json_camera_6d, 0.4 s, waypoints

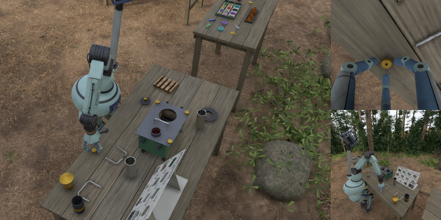R -423 224 1908, -5 69 72, -8 71 -70, 46, tips 0 -31 147, 27 15 146, -27 16 146. Base. Camera 1575, 5 -70 -71
{"arm": {"position": [-0.423, 0.224, 1.908], "rotation": [0.995, 0.094, -0.024, -0.084, 0.713, -0.696], "gripper": 0.046, "thumb": [0.000, -0.031, 0.147], "index": [0.027, 0.015, 0.146], "middle": [-0.027, 0.016, 0.146]}, "base": [0.000, 0.000, 0.000]}

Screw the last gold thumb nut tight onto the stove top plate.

{"arm": {"position": [-0.423, 0.237, 1.922], "rotation": [0.995, 0.093, -0.027, -0.085, 0.708, -0.701], "gripper": 0.046, "thumb": [0.000, -0.032, 0.146], "index": [0.027, 0.015, 0.146], "middle": [-0.027, 0.016, 0.146]}, "base": [0.000, 0.000, 0.000]}
